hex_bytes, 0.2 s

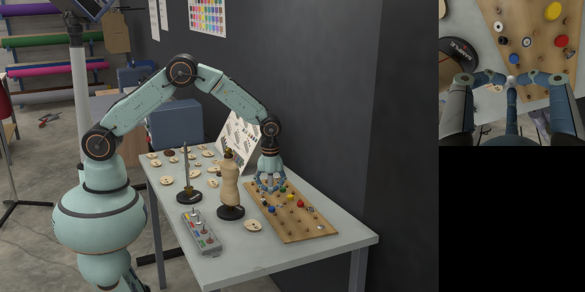R 153 682 1311, 0 100 0, 81 0 -59, 20, tips 0 -19 132, 15 8 132, -16 9 132. Base. Camera 782, -2 35 94, 100 5 0

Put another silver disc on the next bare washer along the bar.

5AB8FC7A680180468AF63800800800800800800800800800800800800
